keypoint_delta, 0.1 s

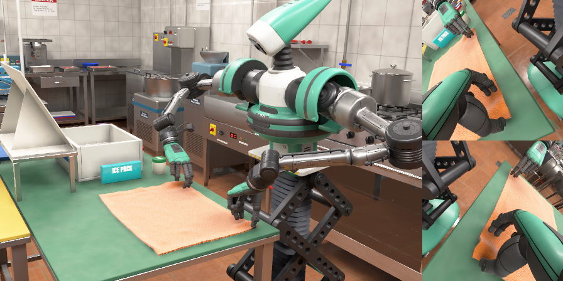R -88 527 1498, 0 100 0, 55 0 -84, 50, tips 15 14 124, 24 79 125, 6 80 125, -10 41 65, -22 40 59. L 116 527 1190, 0 100 1, 54 0 -84, 50, tips 15 -14 124, 24 -80 126, 6 -80 125, -10 -41 66, -21 -40 59. Base. Camera 548, 1 24 97, 100 -3 0

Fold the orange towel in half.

R496498505503501495498501503t500499500i499500500m500500500r500500500l500500499 L503498495503501495498501503t500500500i500500500m500500500r500500500l501501501 B500500500
